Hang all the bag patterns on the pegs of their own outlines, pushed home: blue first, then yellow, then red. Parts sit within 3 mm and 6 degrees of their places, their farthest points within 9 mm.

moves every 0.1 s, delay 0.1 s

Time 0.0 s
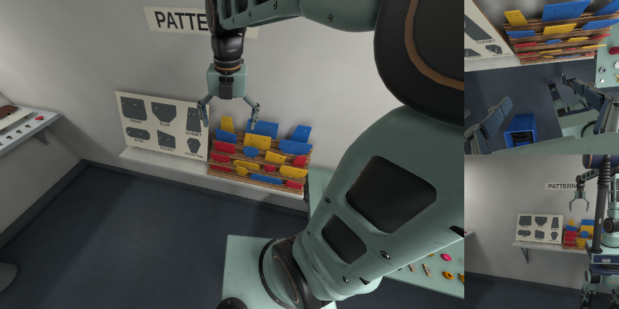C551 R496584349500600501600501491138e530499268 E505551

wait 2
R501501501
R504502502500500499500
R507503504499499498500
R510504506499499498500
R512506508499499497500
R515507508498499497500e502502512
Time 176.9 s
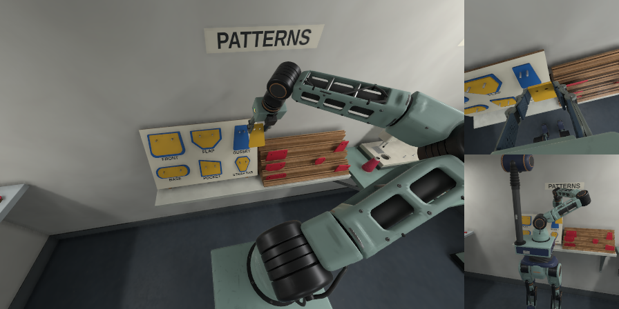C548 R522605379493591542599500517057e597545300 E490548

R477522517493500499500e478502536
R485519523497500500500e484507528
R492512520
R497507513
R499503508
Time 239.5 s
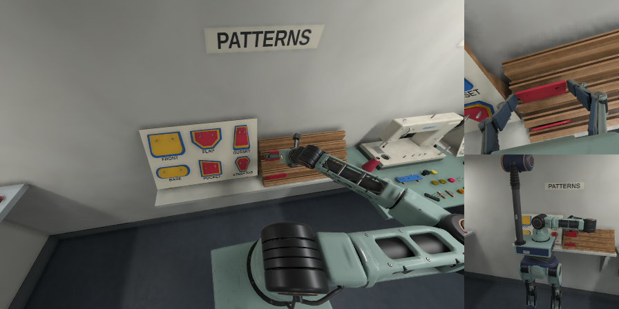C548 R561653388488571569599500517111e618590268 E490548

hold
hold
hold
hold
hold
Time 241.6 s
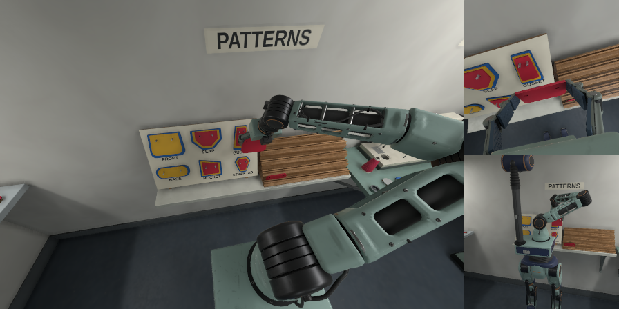C548 R519614373491585552599500516110e599543294 E490548

R449490485495500499500e465478534
R449491485495499499500
R448492486496499500500
R448493486496500500500
R448494487496500500500e456485526
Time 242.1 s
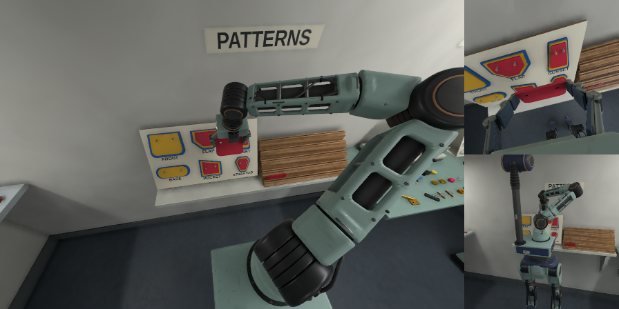C548 R490609365493589544599500516110e576531311 E490548

R447495488496499500500e455490525
R447497489497499500500e453491523
R448498490497500500500e452493520
R447499492497500500500e451497518
R446500495497500501500e450502518
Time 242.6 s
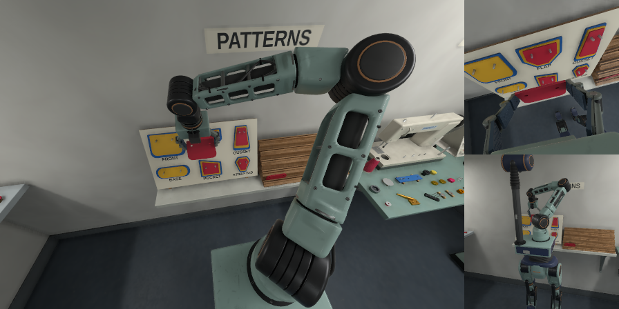C548 R462607359494593537599500516110e549526323 E490548

R446502497498499501500e450506517
R446505501498499501500e450510517
R447508507e450516517
R453512517499500500500
R460515526
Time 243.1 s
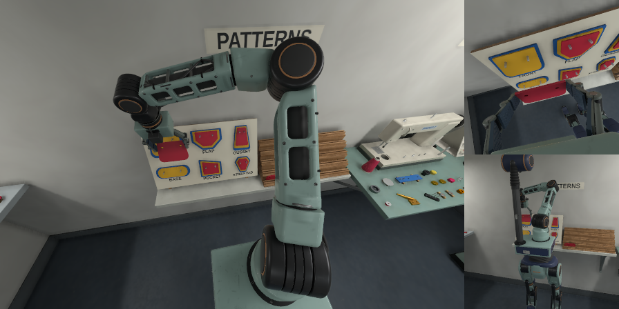C548 R433610359495594533599500516110e521533332 E490548

R472515530500499501500
R484514528e487519511
R493510521
R497506514
R499502508
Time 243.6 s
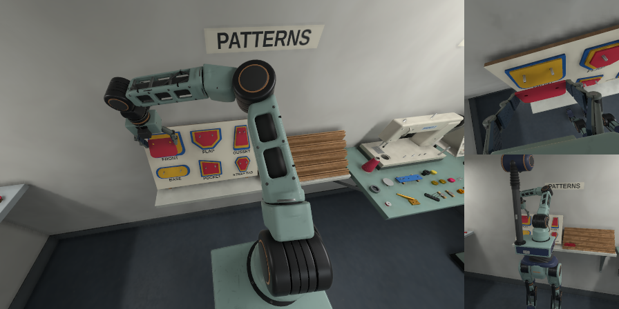C548 R421617372494594532599500517110e512542337 E490548

R500501504
R500501502
hold
hold
hold
R500502504
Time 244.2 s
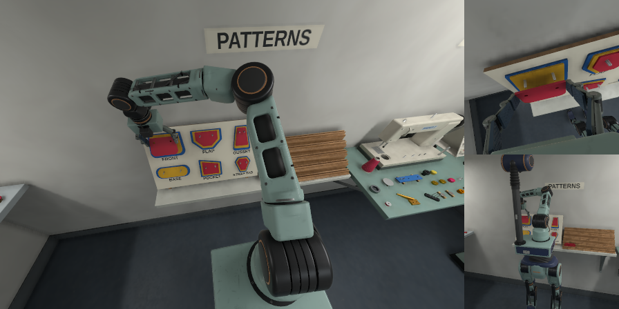C548 R421618374494594533599500517110e512542337 E490548

R499504507499500500500
R499504507
R499503506
R499503507
R499504508
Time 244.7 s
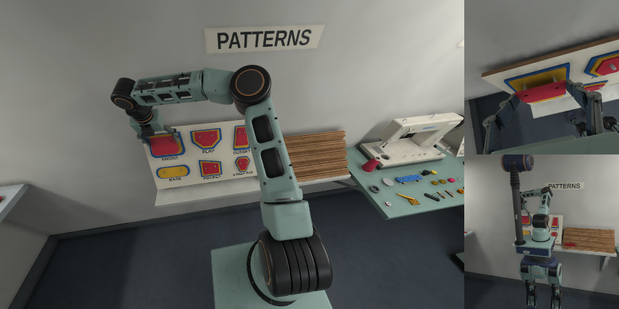C548 R421620378494595532599501517110e511544338 E490548

R499503507
R499502505
R500502504
R500501502
hold
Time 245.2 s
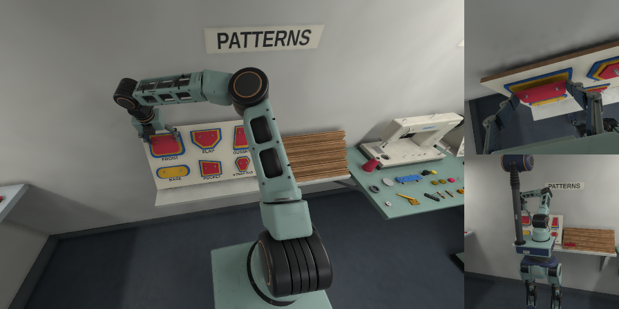C548 R420621380494595532599501517110e510545339 E490548

hold
R500500500500500500510
R500500501500500500508
hold
hold
R501498494
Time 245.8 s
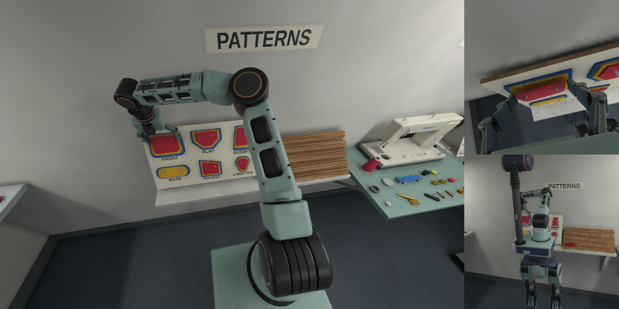C548 R420621380494595532599501517118e510545339 E490548

R502494486e505495498
R503492485e506494498
R502495491
R500498496
hold
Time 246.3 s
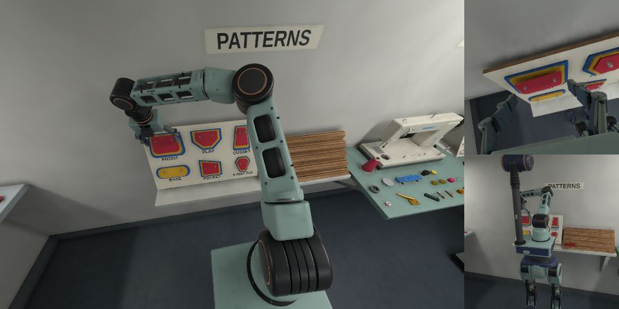C548 R421618375494594532599501517118e512543338 E490548

hold
R500500500500500500472
hold
hold
hold
hold
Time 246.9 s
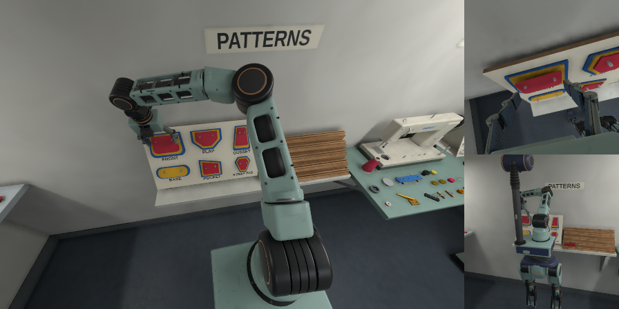C548 R421618375494594532599501517090e512543338 E490548

hold
R500500501
R499502505
R499505510
R498506512
R498506511
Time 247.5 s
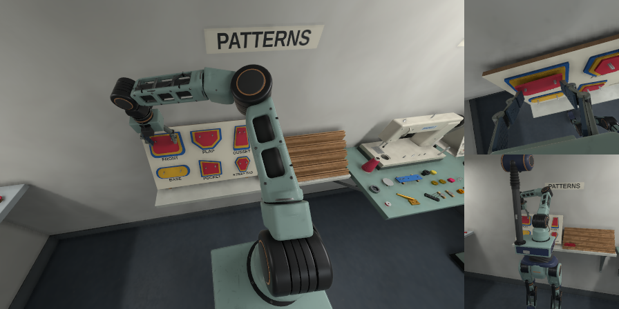C548 R421619378494595532599501517090e511545339 E490548

R499505508
R499504507
hold
hold
R500501500501500500540
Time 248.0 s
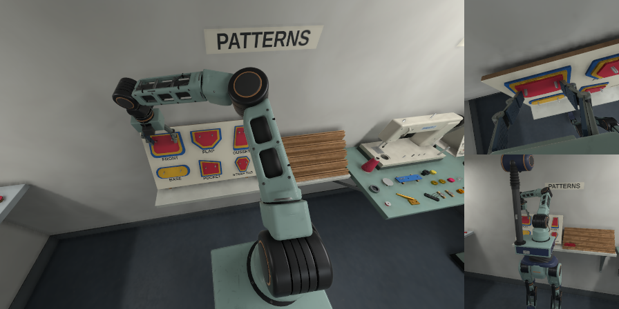C548 R420620380494595532599501517090e510545339 E490548

R502497492501500500540e506495498
R508491479500500500540e512489496
R515486468500500500531e519482492
R527487467e529477489
R539492472501500500500e539477488
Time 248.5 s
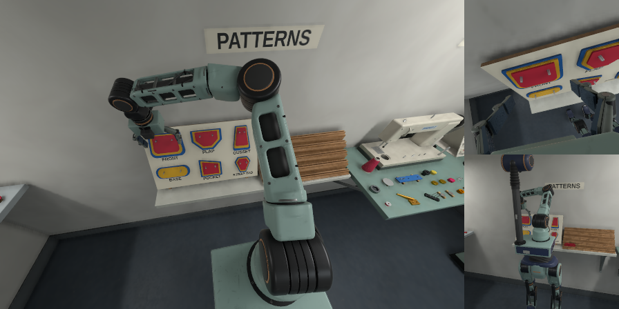C548 R427615368494594533599501517133e519538336 E490548

R549498480e547480487
R554503488501500500500e550485486
R555508495501500500500e550490486
R556511500501500499500e550493485
R555512504501500499500e548497485
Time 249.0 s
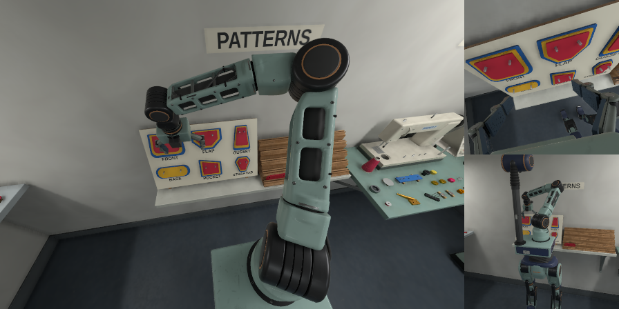C548 R455617362493593536599501517133e545530327 E490548

R554514506501500500500e547500484
R554515507502500500500e546503482
R553516508502500500500e544506480
R552517508502500500500e542508479
R552517508503500500500e540509477
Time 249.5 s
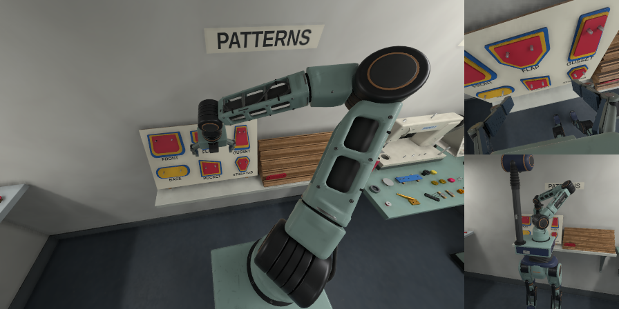C548 R485625366491591540598502518133e571532317 E490548

R552518508503500500500e539510475
R552518508503500500500e537512473
R551519507503500500500e535513472
R552520506503501500500e534515470
R551520505504501500500e532516468
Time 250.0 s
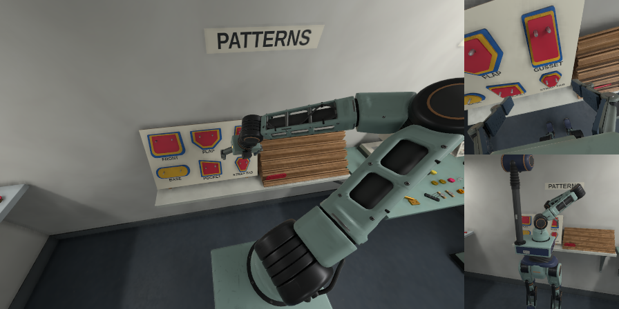C548 R513636370491589545598501518133e592539301 E490548

R551521503504500500500e530517465
R551522500505500500500e529519462
R550522496505500500500e527521459
R549523493505500501500
R548524490506500501500
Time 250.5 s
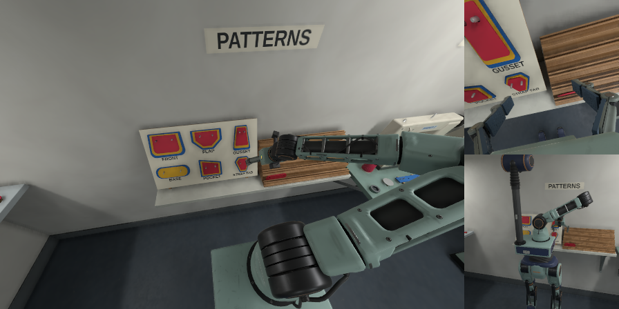C548 R541648369489584553598501518133e608551279 E490548

R546526487507500501500
R544528485507501501500
R538533485508501501500
R530537488509500501500
R515536495506500501500
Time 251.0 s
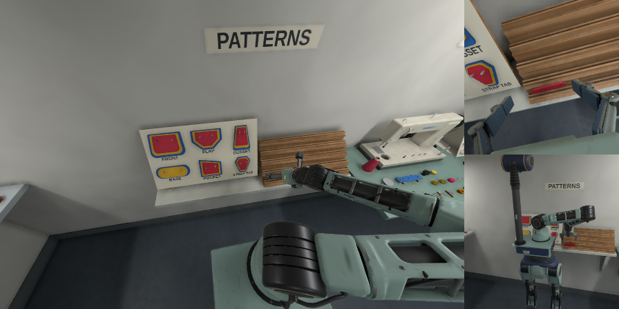C548 R563665362487575565598501519133e616573251 E490548

R504532503503500500500
R500523508
R499514507
R499507505
R499503503
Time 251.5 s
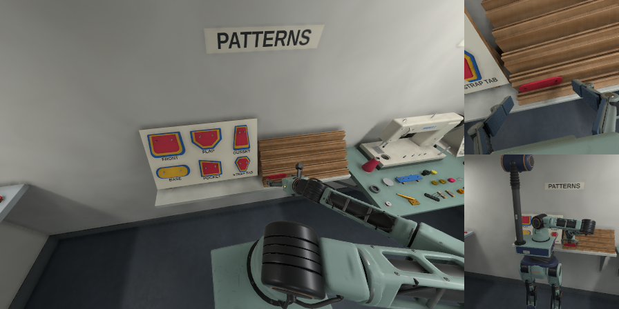C548 R564676364487573567598500519133e618588251 E490548

R500501502
hold
R500500500
hold
R500501500499500500500
R499504503493500499500
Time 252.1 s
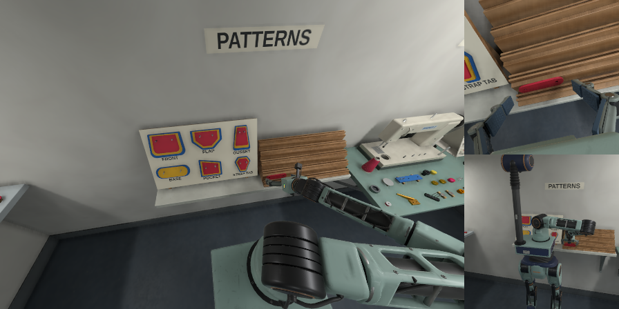C548 R564677365487574566598500519133e618588252 E490548

R499506507488500498500
R497509510491500498500
R498511510
R498511507
R499509506
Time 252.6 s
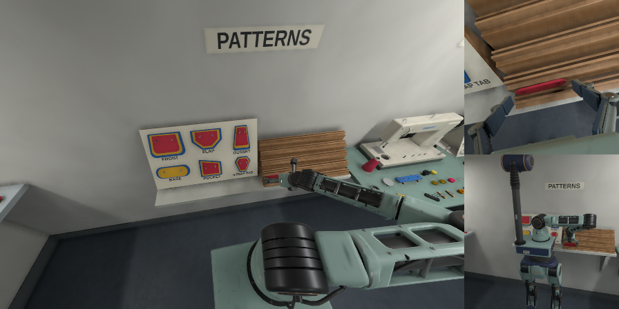C548 R563682369489581558598500519133e618584267 E490548

R499505504
R500502502
hold
hold
R500500500500500500475
hold
